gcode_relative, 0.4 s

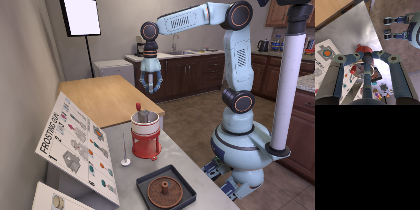R 389 -51 240, 0 -1 -100, -77 64 -1, 22, tips 0 -18 146, 16 10 146, -17 9 146. Base. Camera 492 681 498, -16 -89 -42, -98 18 -2

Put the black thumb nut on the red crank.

G91 G1 X31.1 Y81.7 Z14.8 A-0.3 B0.2 C15.0 S6.8
